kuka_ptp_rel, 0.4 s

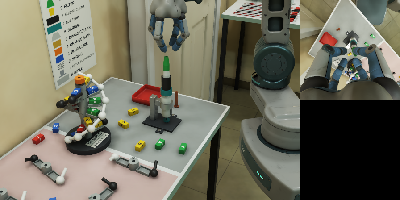R joints 97 -70 -2 97 -1 84 -72, 323 -307 290, 1 0 -100, 69 72 0, 30, tips 0 -24 157, 25 0 158, 0 24 158, -24 0 157. Torso joints 547. Base. Camera 563 723 727, -14 -84 -52, -98 19 -3

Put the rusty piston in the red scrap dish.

PTP_REL {A1 6.66, A2 4.86, A3 4.74, A4 1.99, A5 -0.56, A6 -6.61, A7 -22.32}
